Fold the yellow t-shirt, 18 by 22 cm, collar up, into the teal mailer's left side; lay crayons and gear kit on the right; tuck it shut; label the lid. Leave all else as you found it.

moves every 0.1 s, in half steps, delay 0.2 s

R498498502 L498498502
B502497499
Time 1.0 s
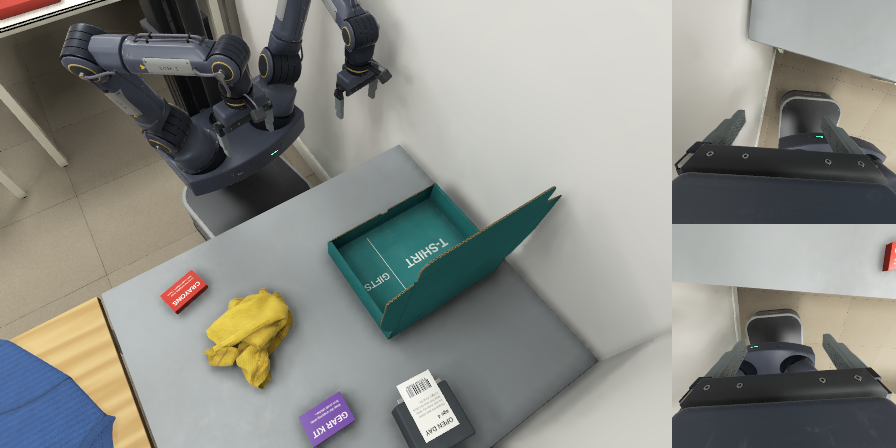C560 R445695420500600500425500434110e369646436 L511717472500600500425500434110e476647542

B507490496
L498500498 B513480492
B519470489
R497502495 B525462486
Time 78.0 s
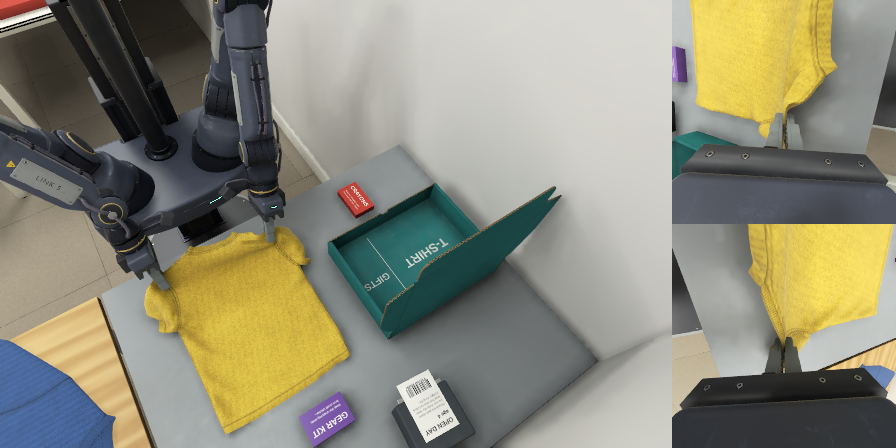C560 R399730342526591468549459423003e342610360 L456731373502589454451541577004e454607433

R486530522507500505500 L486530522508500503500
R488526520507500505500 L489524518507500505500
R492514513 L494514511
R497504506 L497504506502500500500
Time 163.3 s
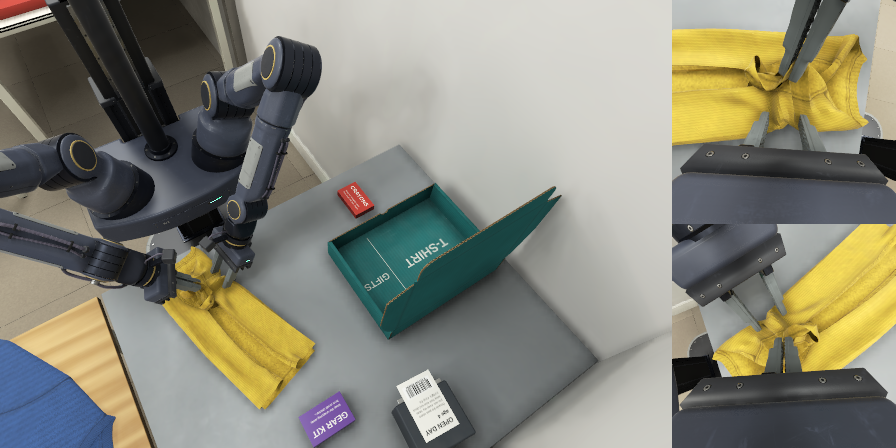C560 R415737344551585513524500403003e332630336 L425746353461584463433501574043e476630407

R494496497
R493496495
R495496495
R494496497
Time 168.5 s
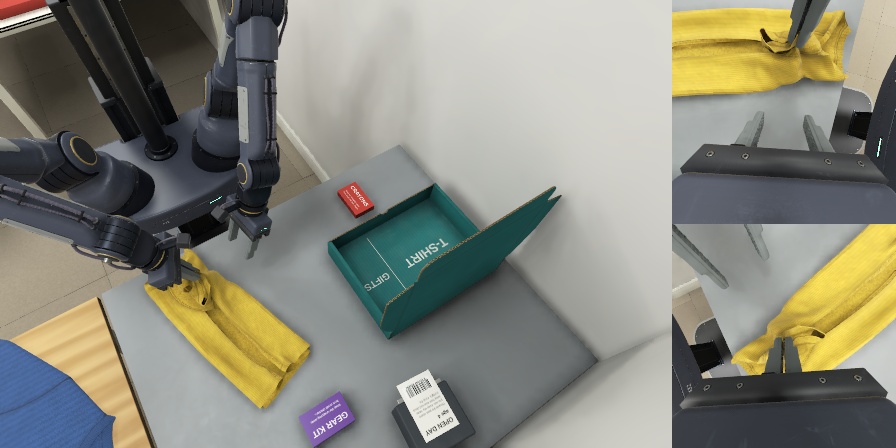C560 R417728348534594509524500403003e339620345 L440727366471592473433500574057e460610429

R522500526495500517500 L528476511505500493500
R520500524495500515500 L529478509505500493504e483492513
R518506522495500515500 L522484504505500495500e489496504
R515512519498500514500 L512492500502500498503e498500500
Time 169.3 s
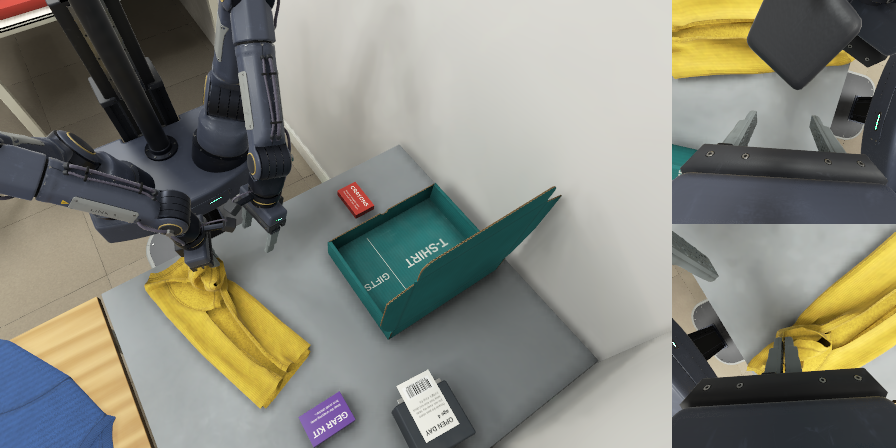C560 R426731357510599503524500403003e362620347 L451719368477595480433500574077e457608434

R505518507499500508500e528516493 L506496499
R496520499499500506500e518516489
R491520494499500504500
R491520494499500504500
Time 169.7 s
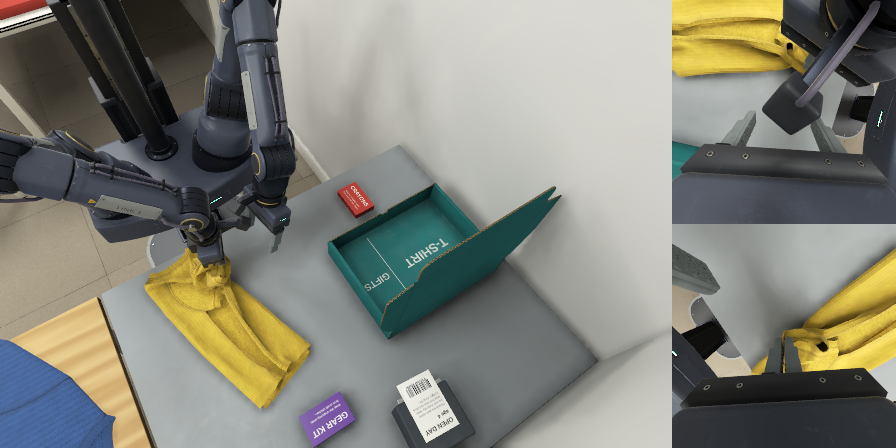C560 R428735360502600501524500403003e370623347 L453719367477595480433500574080e457608434

R494512497
hold
hold
hold
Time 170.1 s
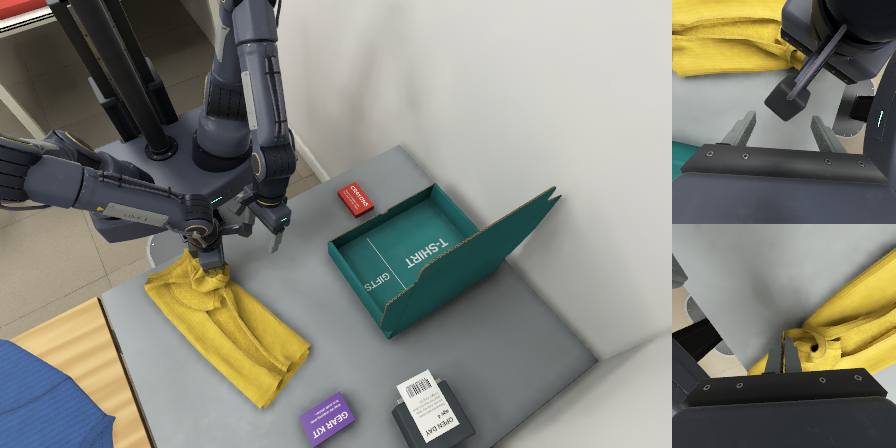C560 R427739359499600500524501403003e373625345 L453719367477595480433500574080e457608434

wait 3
R498488502 L515500497500500498500
R497476504 L534500494
R497472506 L542498491502500498500
R497472506 L540498493503500496500
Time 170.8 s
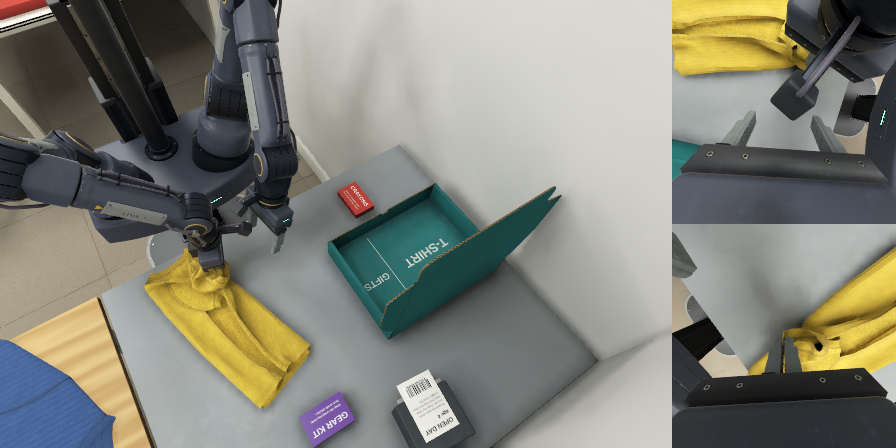C560 R427737359500600500524500403003e372625346 L456719367478595480433500574080e457608434

R497472504 L540500493
R499472506 L540498493500500498500
R506484513500500502500 L540498493
R513496521497500506500 L537500496
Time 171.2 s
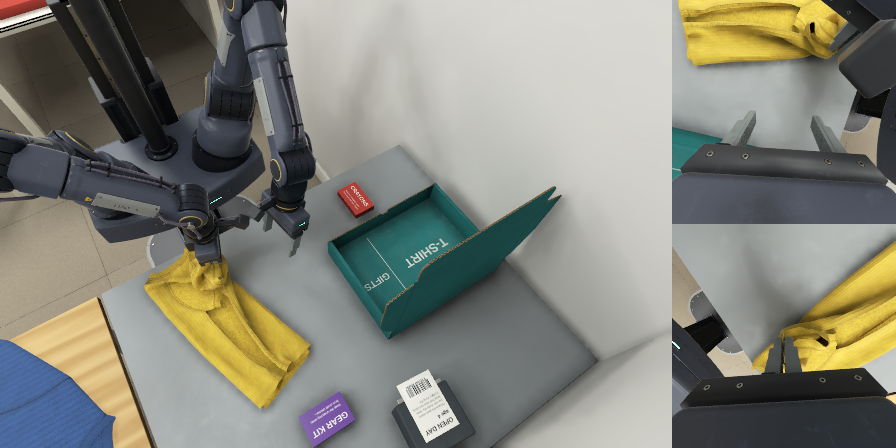C560 R426731360500600500524500403003e368622347 L465719365479596481433500574080e460609432

R516504525499500506500 L537500498
R513504527499500506500 L537498498
R515502527499500506500 L537498498
R515502527499500506500 L535498498
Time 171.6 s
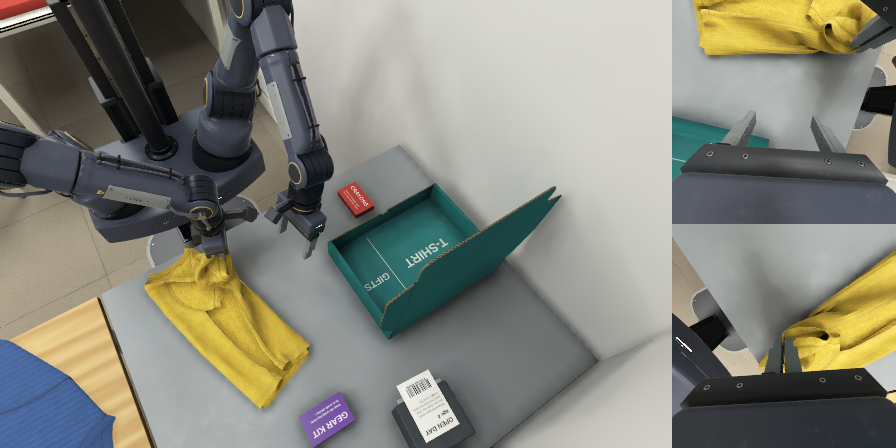C560 R429730364496600499524500403003e372622349 L473719364479596481433500574080e462611430

R514508525499500506500 L527498499
R510512522499500506500 L518498501
R513514521497500506500 L516498503500500498500
R512514523497500506500 L516500503
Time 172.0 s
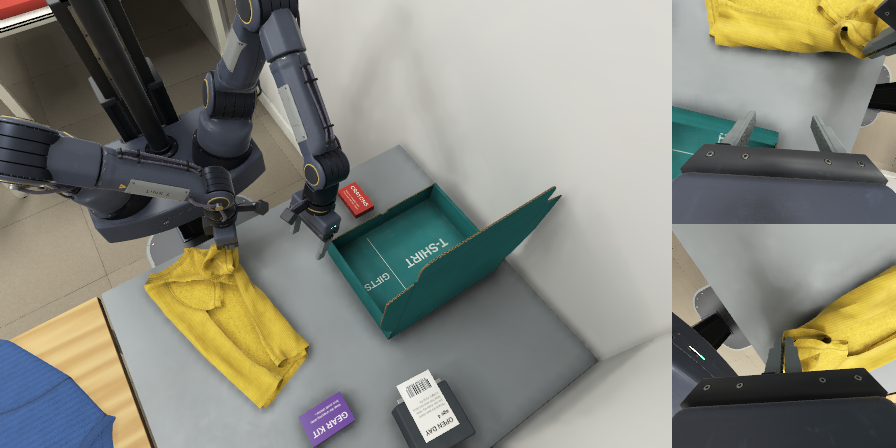C560 R433732369491600498524501403003e379624351 L480719363479596481433500574080e465612429

R512514523499500506500 L516500503
R513514521499500504500 L514498502
R511514518
R508514514
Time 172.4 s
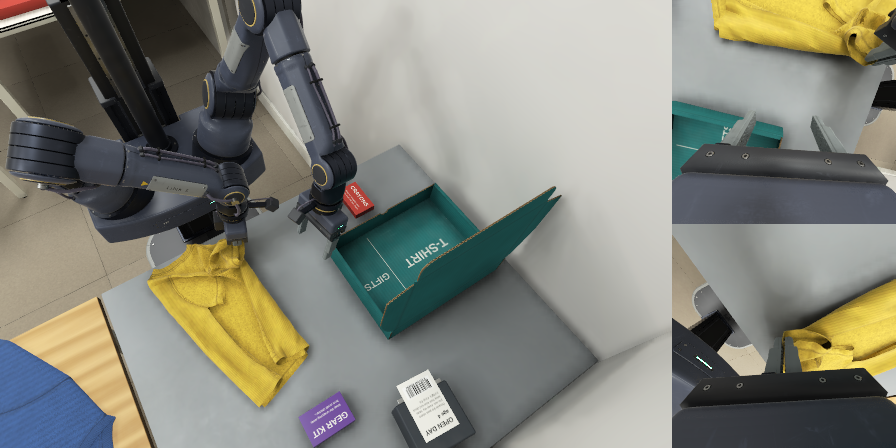C560 R436735374487599497524500403003e386626354 L484719364480596481433500574080e466613428

R506514511 L498498502
R508514512
R508514514
R506514511500500500500
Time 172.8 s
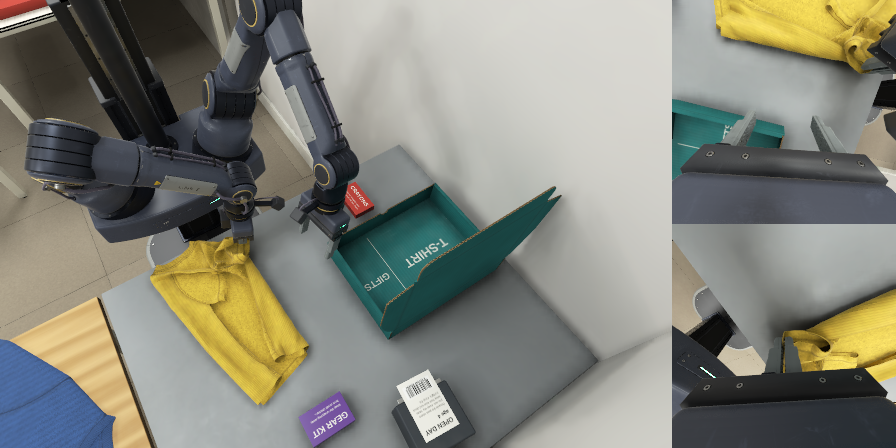C560 R438738377486599497524500403003e391629355 L485719364480596481433500574080e467613428

R503508507
hold
hold
hold
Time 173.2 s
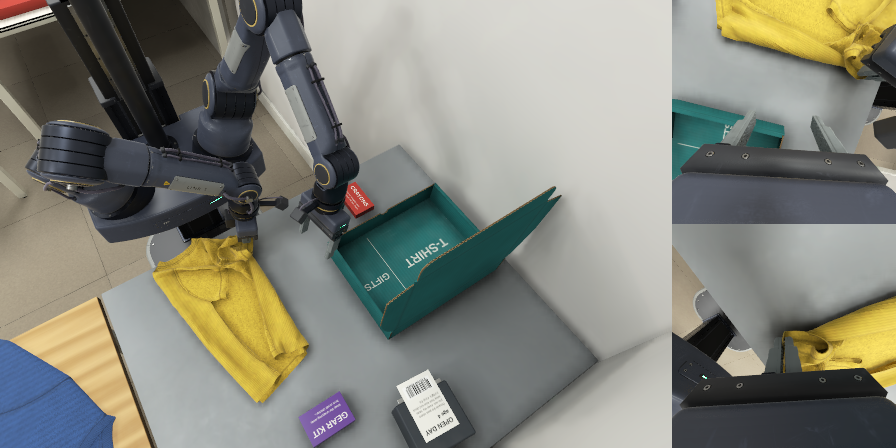C560 R439741379486599497524500403003e394631356 L485719364480596481433500574080e467613428

hold
hold
R498498500 L496498499
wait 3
R498498502500500500510 L494496501
R498496502500500500519 L489496502
L487496504
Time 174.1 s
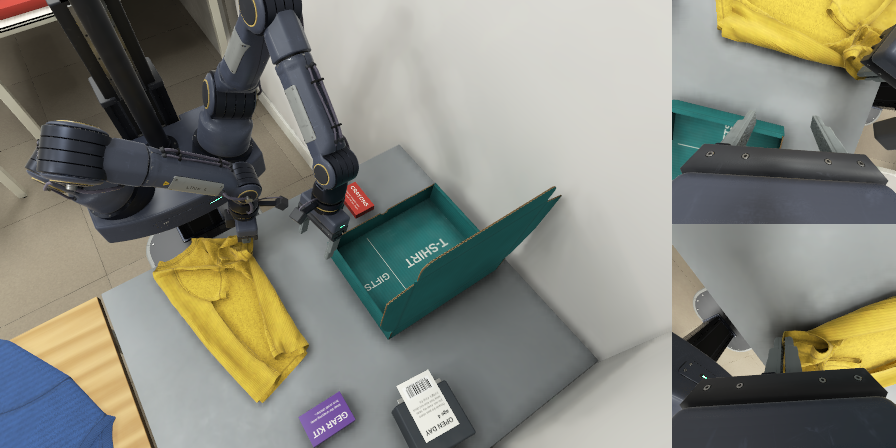C560 R439741379486599497524500403003e394631356 L485719364480596481433500574080e467613428

R498498500500500500531 L487496504
R498498500 L487496504
R496494499500500500522 L485496503500500500504
R494482497500498498500 L483494505502500498500
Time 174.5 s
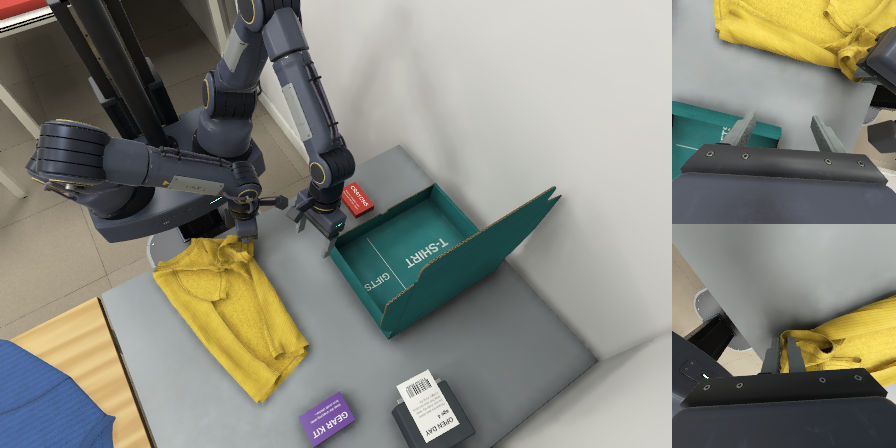C560 R439740379486599497524500403017e394630356 L483718364480596481433501574080e466613429

R491468494501498496506 L479494504505500497507
R491460494501498496500 L477494504505500495500
R491460494501496496505 L477492506503500494510
R491460494501496494500 L477492506503500494500
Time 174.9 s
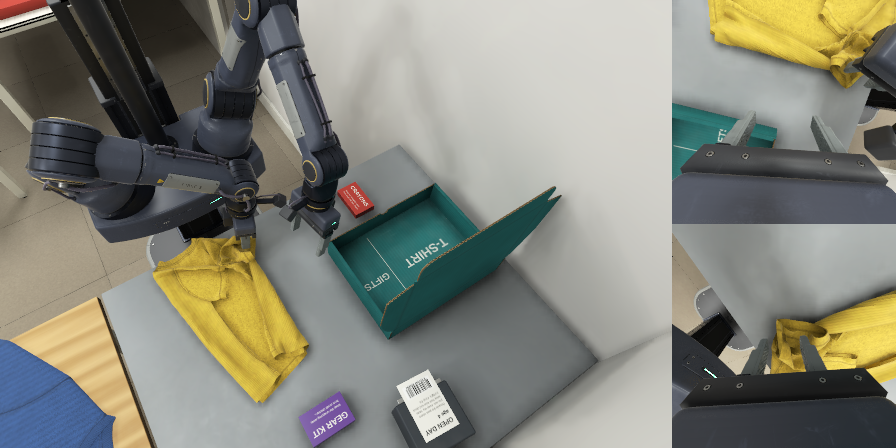C560 R439737378487599497525500403045e391628356 L480717365481597483433500574080e464612430

R488462490501498494508 L475494506505500497500
R474466473501496496500 L467494502505502497500
R461470456503492496509e439486475 L456494498503504494504
R454472449503490496500e432486474 L450494497503504494500
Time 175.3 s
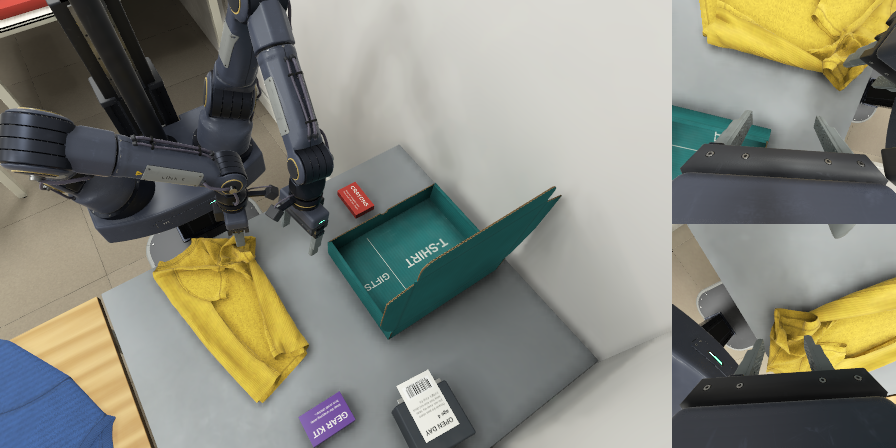C560 R437728376491600497527500404058e383623355 L475716366485598486433500574090e461610431

R451474446500492498508e432484482 L449496499505504495500
R452474449500492498500 L451496499505504495500
R453472447501492496508 L450496497503504496503
R453472447501492496500 L450494497503504496500
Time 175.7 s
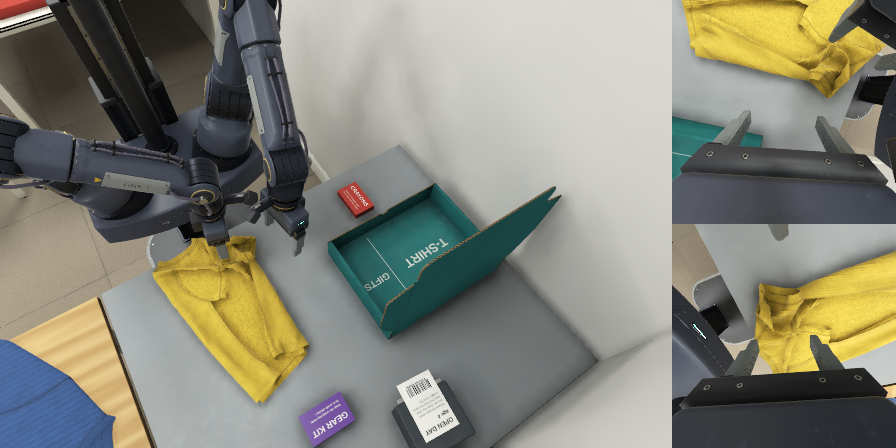C560 R428722366494600498533500406075e369619351 L465715365488599489435501576094e456608431

R454472449501492496508 L451494499505504495500
R454472449502492498500 L453496500505504495500e472496489
R453472447502492498509 L452496497503504496503
R455472447501492496500 L450494497503504496500
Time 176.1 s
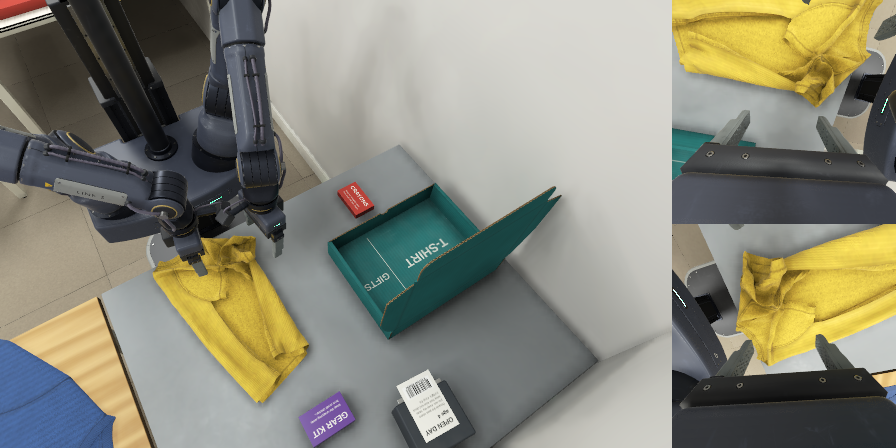C560 R418716354497600499539500408091e353616351 L454715365491599492437500578097e452607430

R457474454501492496500 L455494500505502495500
R473484471 L471498501503502496500
R491494492 L490500500
hold
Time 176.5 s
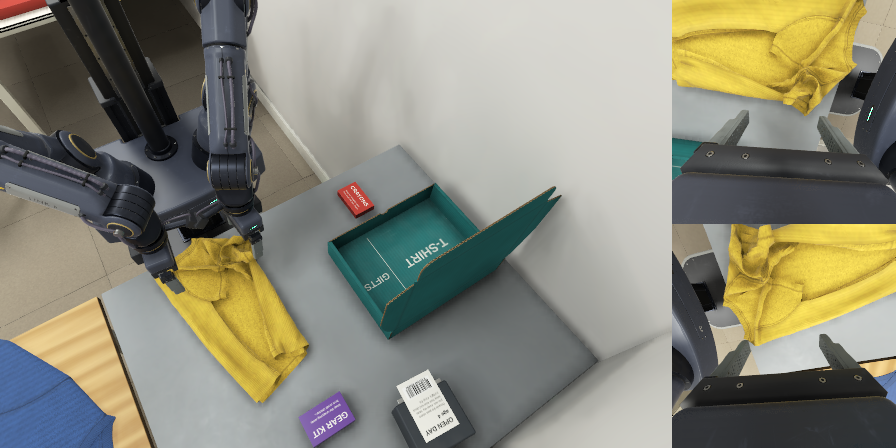C560 R408711342500600500545500411100e341614354 L444714364495600496439500579100e446606428

hold
L500498502
hold
L502498502
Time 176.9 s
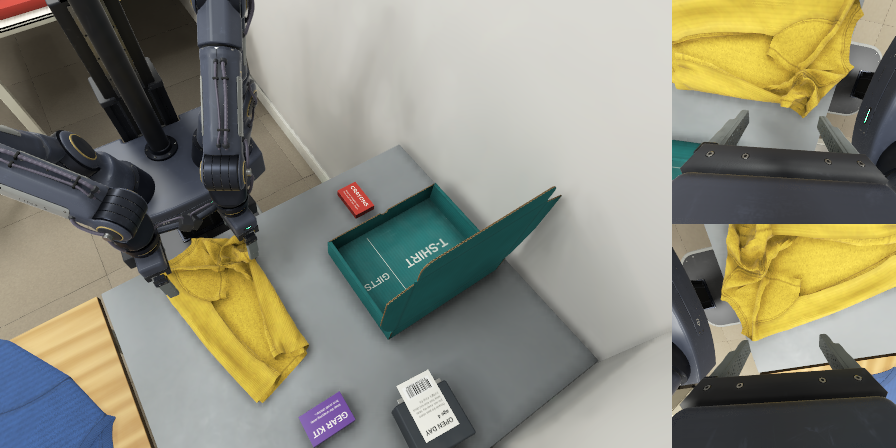C560 R407710341499600500545500411100e340614354 L443714364495600496440500580100e446606428

R502500502
hold
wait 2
R495532526503490492466 L508514524492502511490
R491564549508480487460 L518530546484506523480
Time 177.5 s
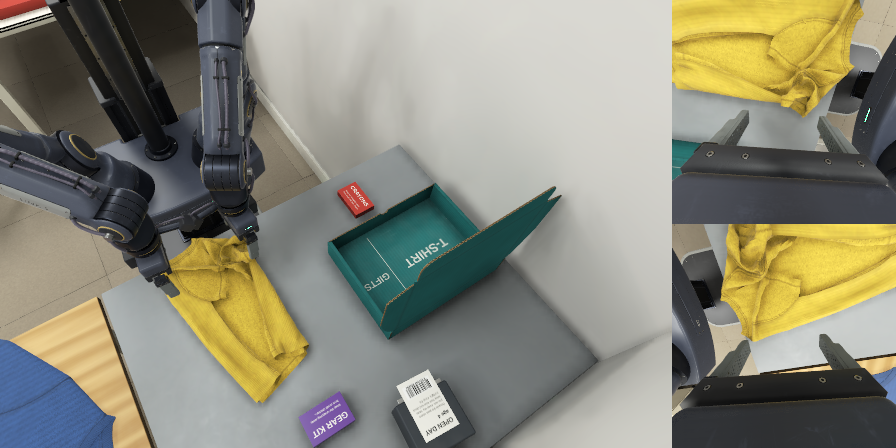C560 R407710341499600500545500411100e340614354 L443714364495600496440500580100e446606428

R489576559511476484460 L523534555481508527500
R489576559511476484460 L523534553483508527470
R487576559509476483460 L521534553483508527500
R491572553509478485460 L520532548483506525500
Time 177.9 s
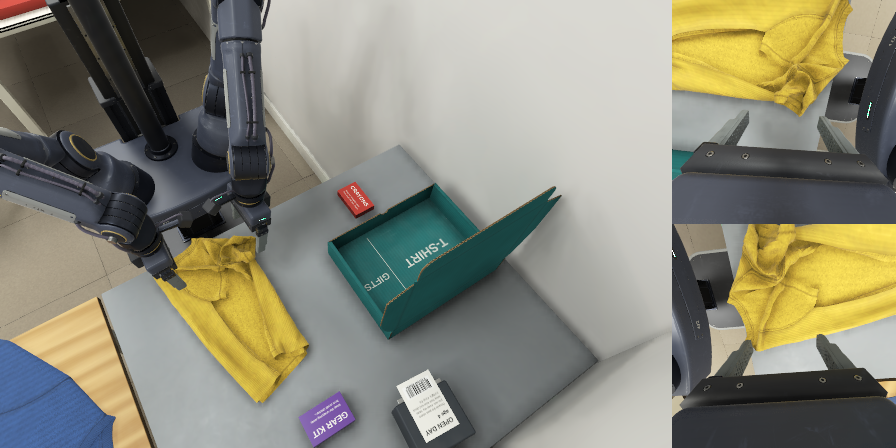C560 R406721349507600506555501417085e340615351 L446719371482597487443500582100e454607435

R495554538506486491460 L509532530489504516500
R501538518503496496460 L496532511495502505500
R503532509500500500460 L487532504
R503528509500500500468 L487528502
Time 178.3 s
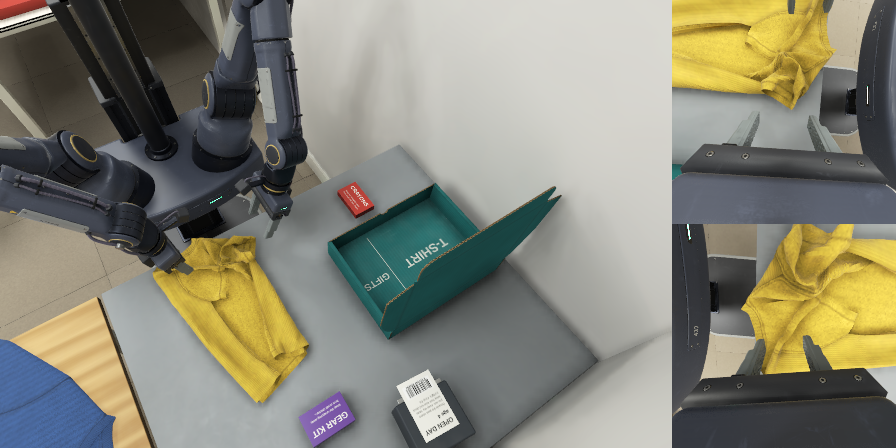C560 R404736360515598513567500426046e344620344 L450726380464591478446500584070e464610440

R501516506 L494516501
hold
L498500502
hold
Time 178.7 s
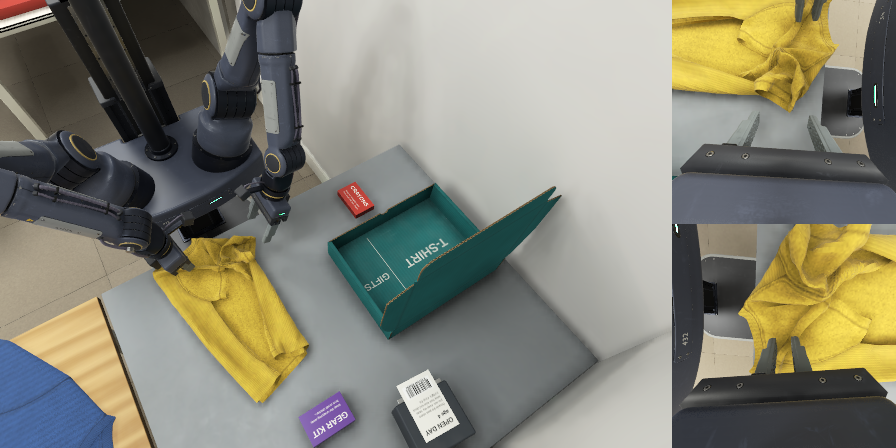C560 R405742361516598514567500426017e349623342 L448732381464591477447500584070e467612435

hold
hold
R500502502 L494508501508500489489
R500506500 L489516502514500478478
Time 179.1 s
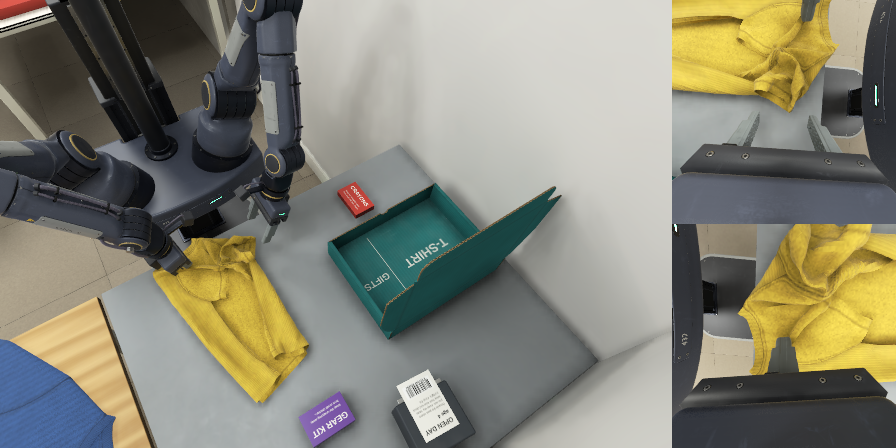C560 R405742361516598514567500426000e349623342 L448732381464591477447500584070e467612435

R498508500 L487518504515500474500
R498506502 L487518504517500473473
R500506502 L489518502517500475500
R500506500 L489518502514502476500
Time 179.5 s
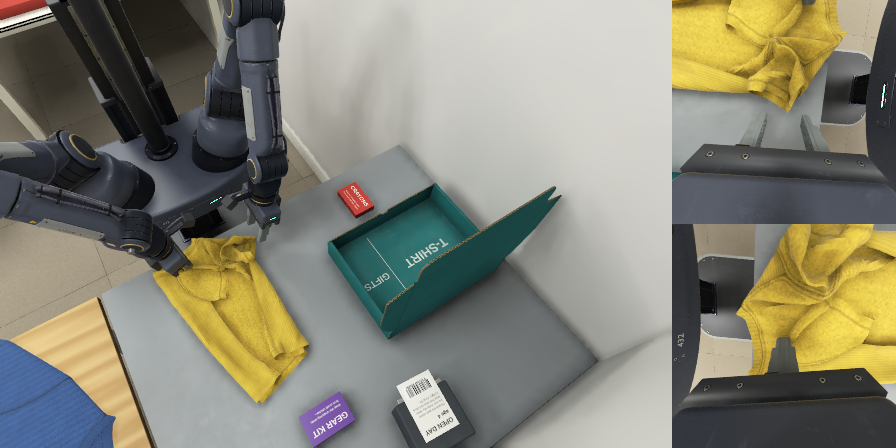C560 R405744361516598514567500426000e351623341 L446736381478597487446500584042e460610428

R500506502 L493518503509500483500
R500504502 L496518501
R500504502 L498518502
R500504500 L498518502
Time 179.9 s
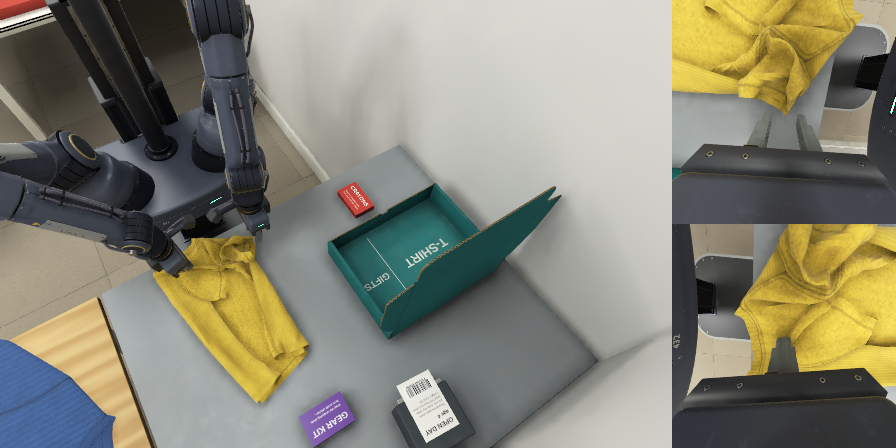C560 R405745361516598514567500426000e352624340 L444740381493600496447500585036e446610418

R500504502 L498516502
R500504502 L498516500
R500506502 L498518500
R500506502 L496516499
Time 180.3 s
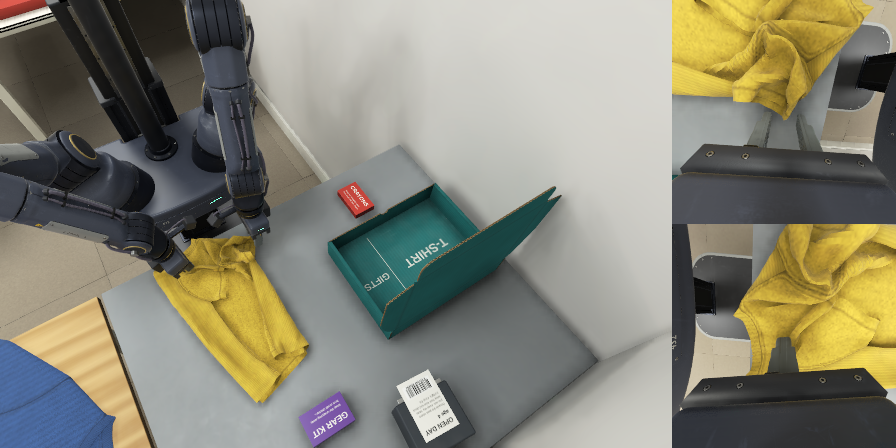C560 R405746361516598514567500426000e353624340 L444744381493600496447500585036e446612413

L498510500
hold
hold
L500498502500500500491
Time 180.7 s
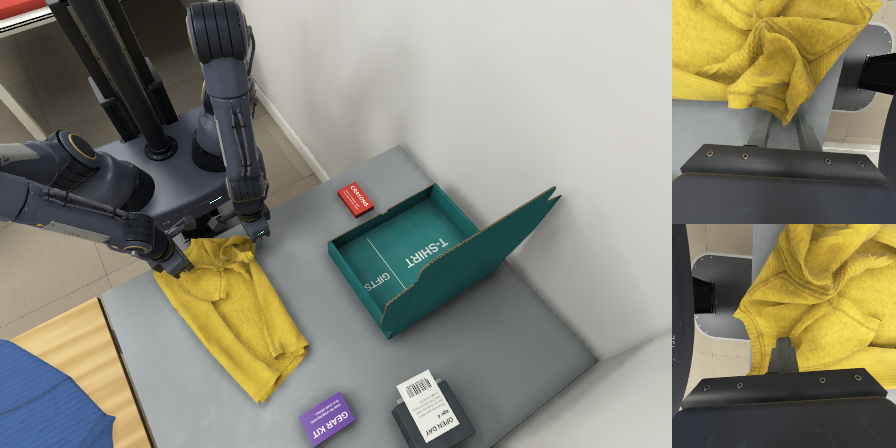C560 R405746361516598514567499426000e354624340 L444747381493600496447500585036e446614409

hold
hold
hold
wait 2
L500500502500500500491
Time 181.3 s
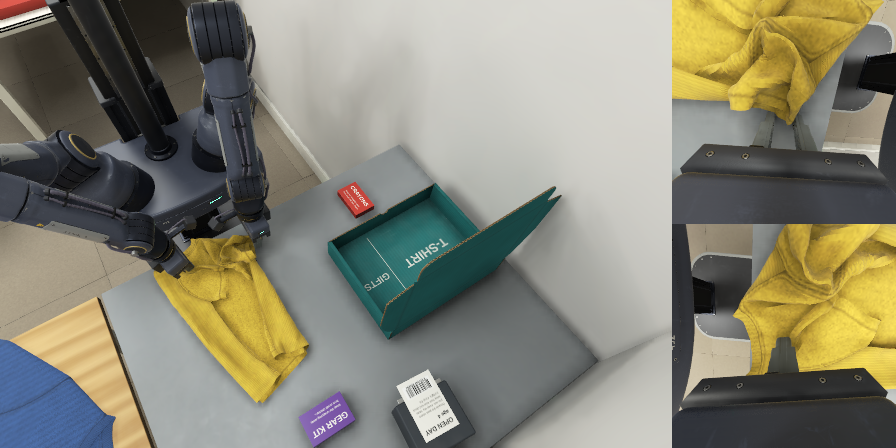C560 R405746361516598514567499426000e354624340 L444747381493600496447500585027e447615409

hold
hold
hold
L498498502500500500491
hold
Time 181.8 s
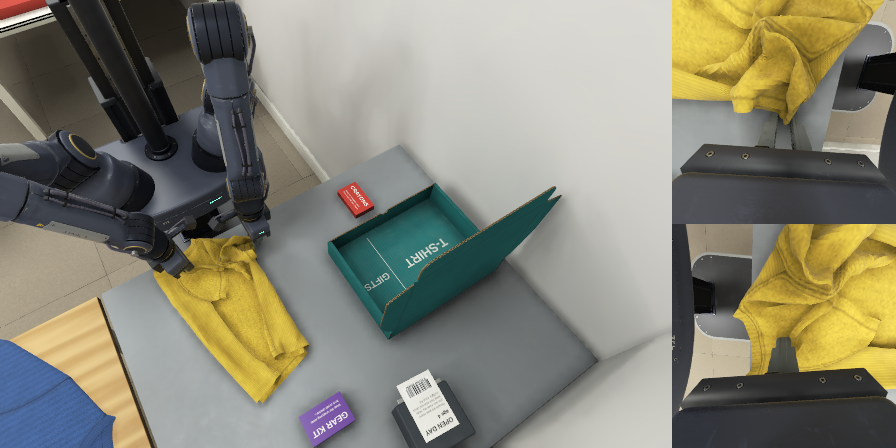C560 R405746361516598514567499426000e354624340 L444747381493600496447500585018e447615409

hold
hold
L500500500500500500495
hold
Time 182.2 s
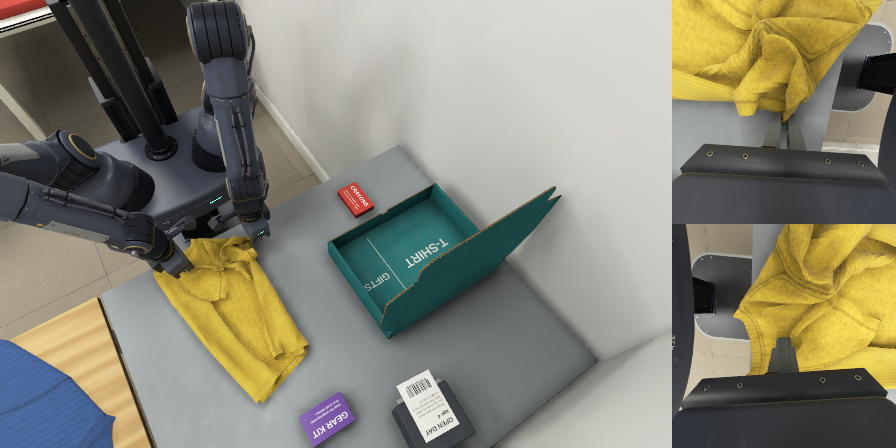C560 R405746361516598514567499426000e354624340 L443747381493600496447500585008e446615409

hold
L500498502
hold
hold
L500500502498500500505
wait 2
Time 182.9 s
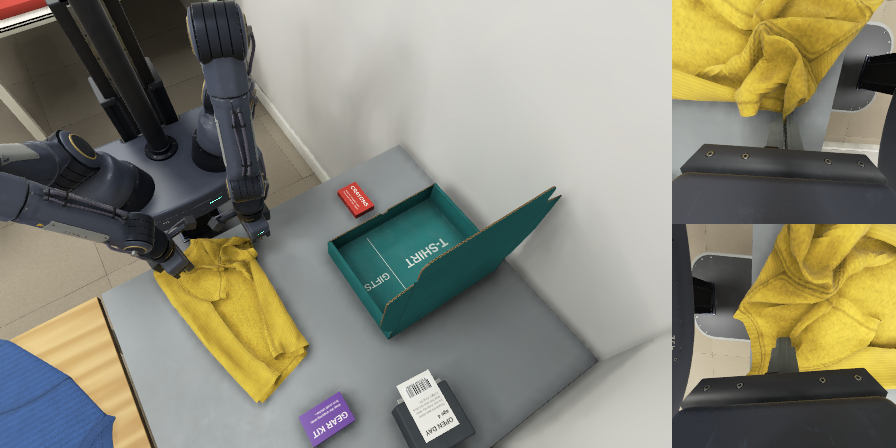C560 R405746361516598514567499426000e354624340 L444747381493600496447500585003e447615409

hold
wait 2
L503488505499500504500e504494513
L504478509497498506500e513486531
L504474511495498505500
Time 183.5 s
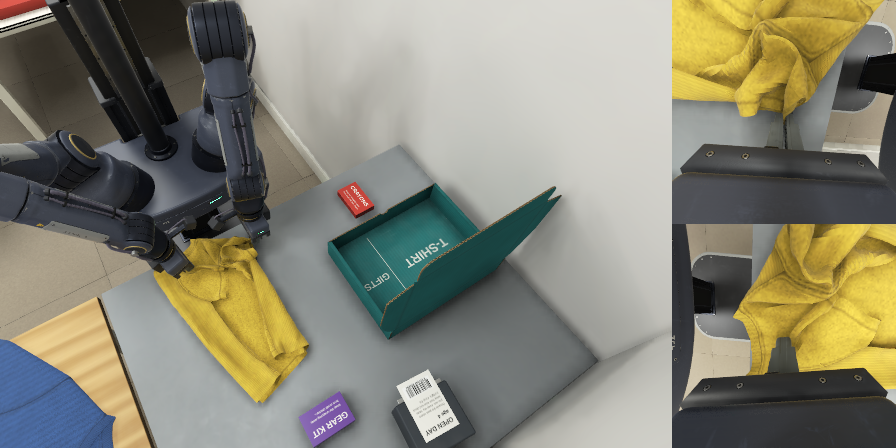C560 R405746361516598514567500426000e354624340 L444747381492600495447500585003e447614409

L504474509495498505500
L504474509497496508500
L506476511497496508500
L508484514495496507500
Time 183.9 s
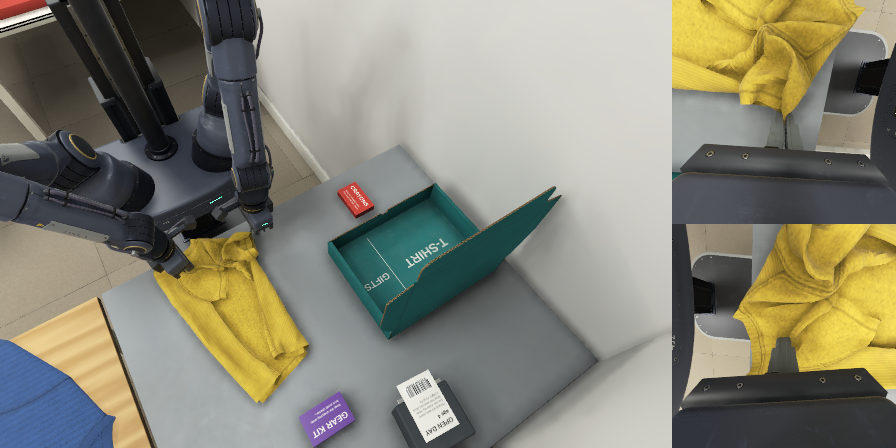C560 R405746361516598514567499426000e353624340 L445741383488599492445500584003e450611417

L510490514494496509500
L512492514494496509500
L513494517492496509500
L511494516492496509500
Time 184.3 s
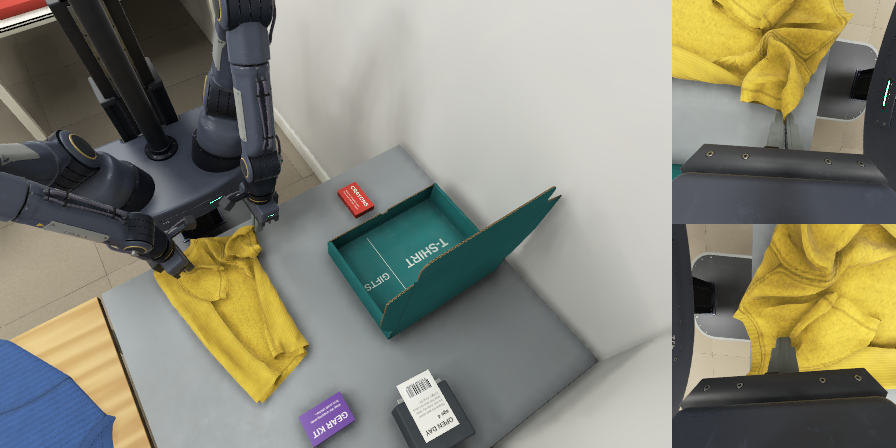C560 R405746361516598514567499426000e353624340 L447738385482598488442500582003e456610425

L511494516492494509500
L511494516494494509500
L511494516494496509500
L511500516494496509500
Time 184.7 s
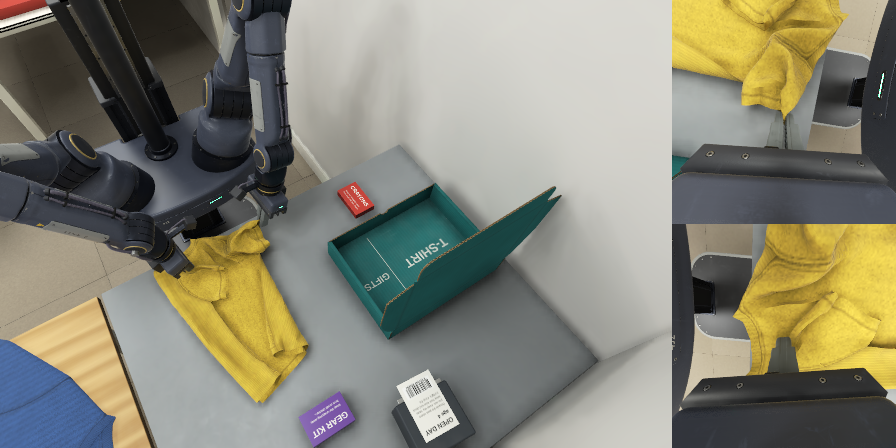C560 R405746361516598514567500426000e353624340 L449737389476595482439500580003e463610433

L512504514493496507500
L512508514493496507500
L510510514495494507500
L510510514495494507500
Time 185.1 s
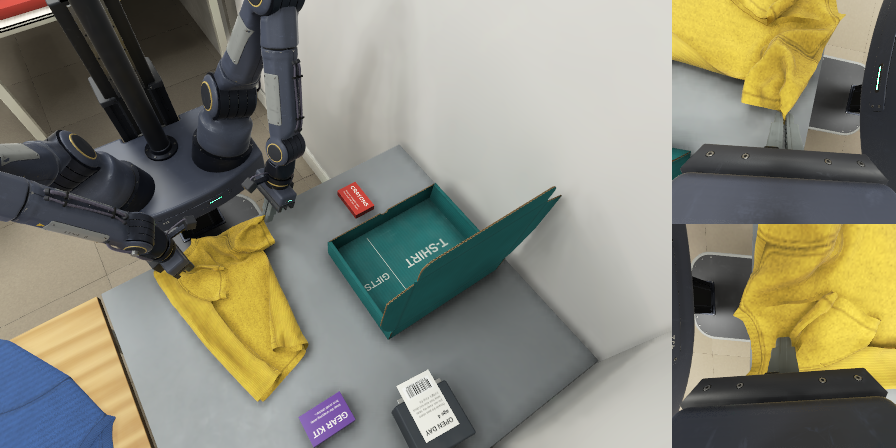C560 R405746361516598514567500426000e353624340 L452737392471593476437500578003e468612439

L512508514493496507500
L512508514493496507500
L510508514495496505500
L506504509497496504500
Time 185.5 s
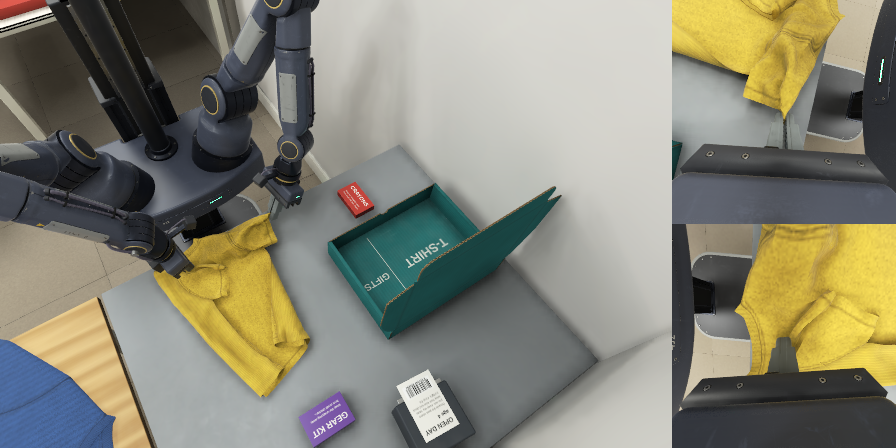C560 R405746361516598514567500426000e353624340 L455739395467590471434500575003e475615443

hold
hold
hold
hold
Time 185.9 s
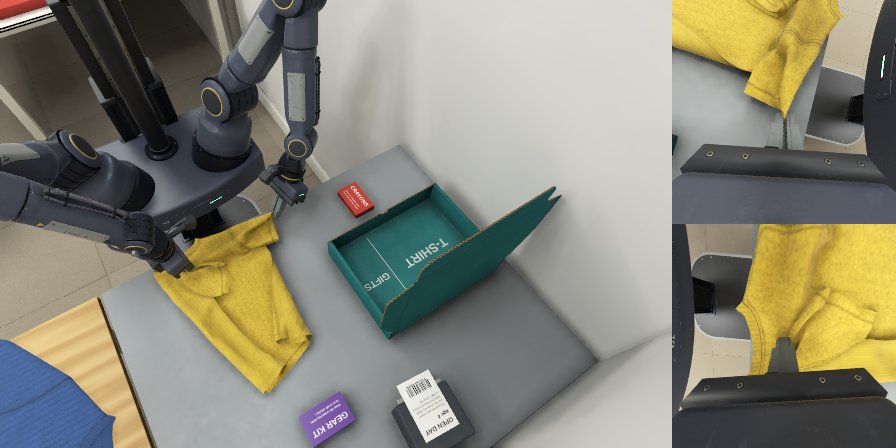C560 R405746361516598514567500426000e353624340 L456740396465588468433500574003e478617446

R498486502500500500510
R498468502
R498458502
R502456500500504500518
R510456490500516502500
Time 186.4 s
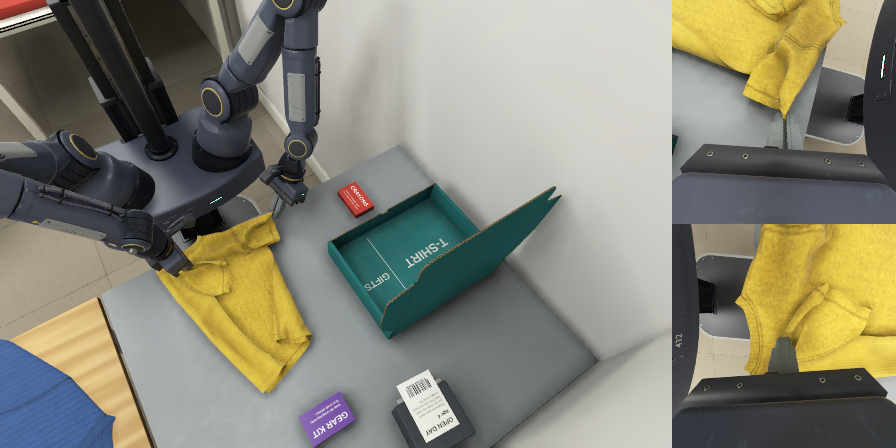C560 R405743361515598513567500426000e350623341 L456740396465588468433500574003e478617446

R520458481499528504516
R522460478499536506500
R522460478499538506508
R522460478497536504500
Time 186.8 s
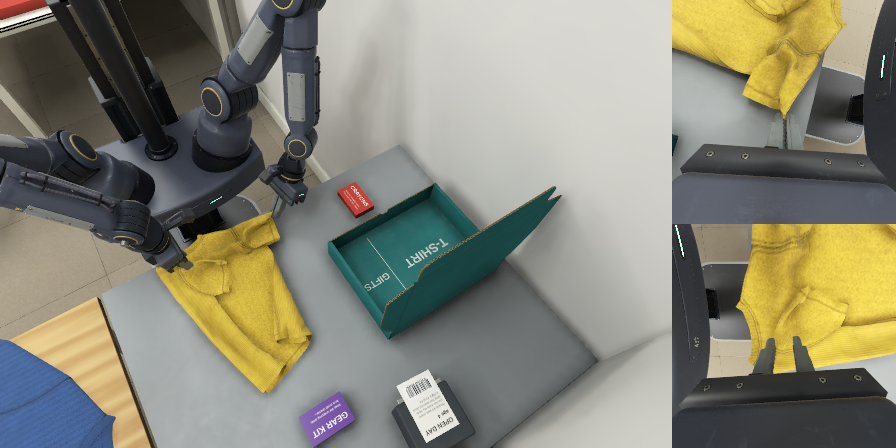C560 R407734359515598511558500419026e345619346 L456740396465588468433500574003e478617446

R522458478497536504508
R523456476497536506500
R523458476497536506508
R522460478497536506500
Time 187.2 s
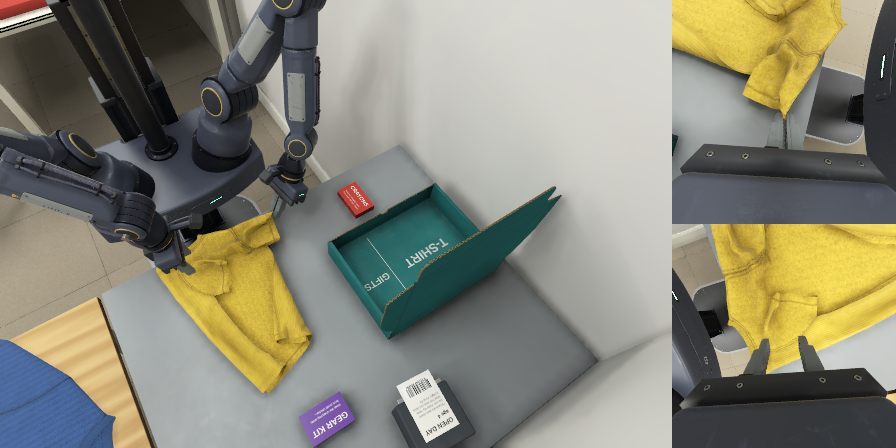C560 R412725354514599506534501406042e345615351 L456740396465588468433500574003e478617446

R520462477499536506504
R520474481499536504500e510500500
R517486487500534502504
R516492489500532502500
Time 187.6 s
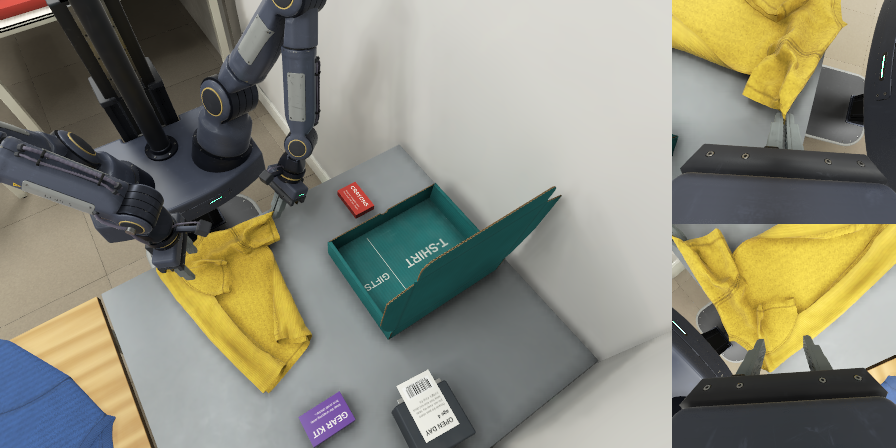C560 R417716349510599501507500400054e347613355 L456740396465588468433500574003e478617446

R516492489502532502505
R516494489502532502500
R516494491500532502504
R514492488500534502500
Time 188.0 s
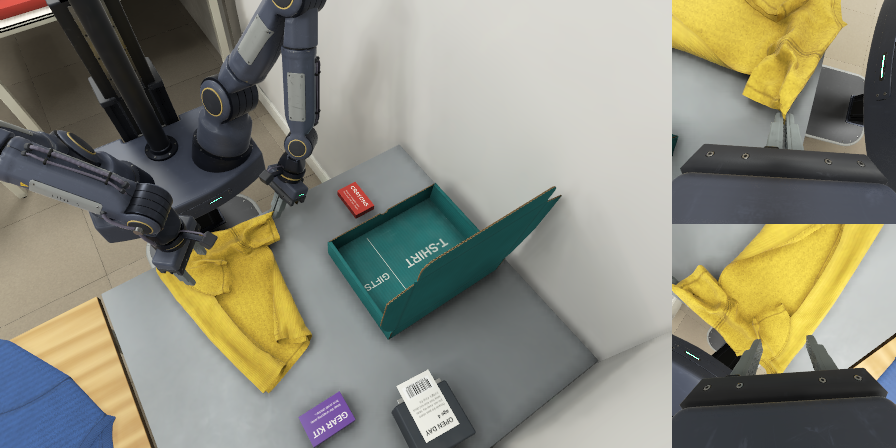C560 R421714346508600499481501402063e350614354 L456740396465588468433500574003e478617446

R516492489502534502504
R516492489502532502500
R516494489500530502504
R514492488500532502500
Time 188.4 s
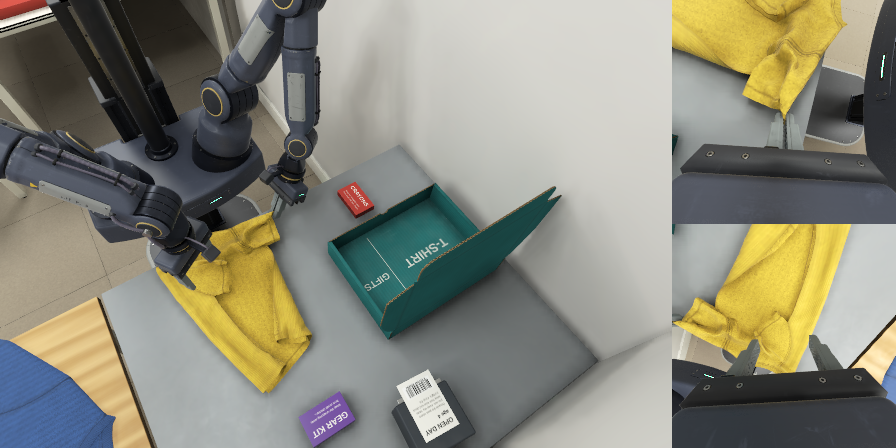C560 R425712343506600498457501410071e355614354 L456740396465588468433500574003e478617446

R514492488502534502505
R516492489502534502500
R514494490500530502500
R509496496500518500500
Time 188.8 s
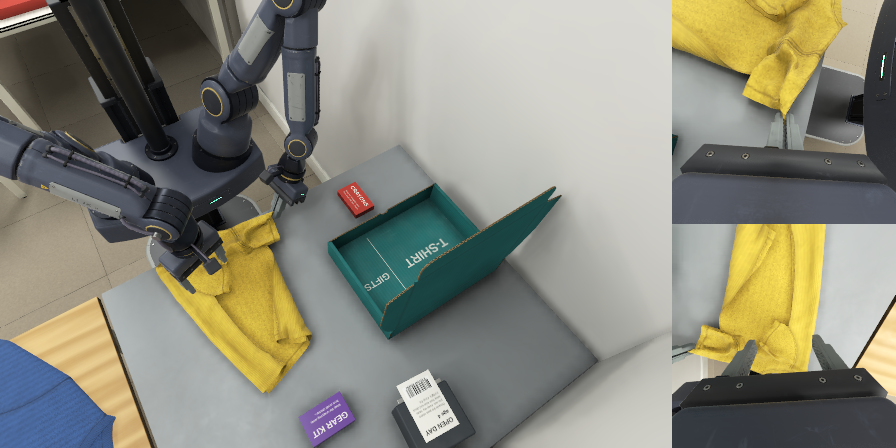C560 R429711340504600497436500423080e359615355 L456740396465588468433500574003e478617446

hold
hold
hold
hold
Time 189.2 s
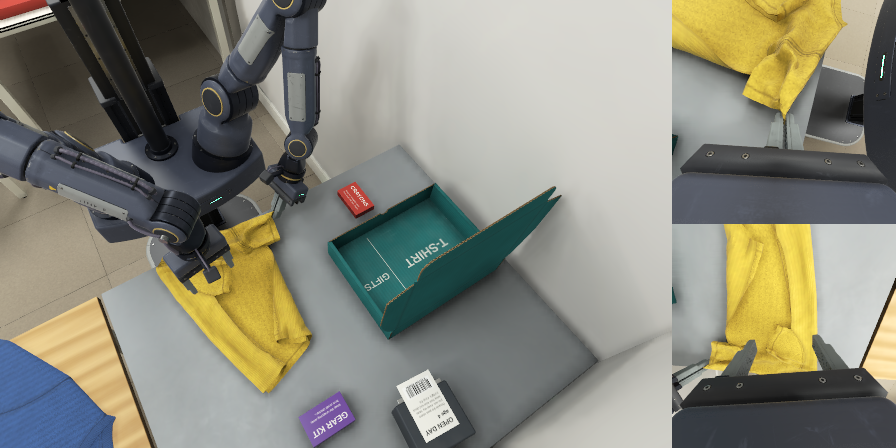C560 R431710339502600497426500433080e362615355 L456740396465588468433500574003e478617446

hold
R496498499
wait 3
R501498482498498500496 L491492494503500496500
R505498460496498497493 L482486487505498495500
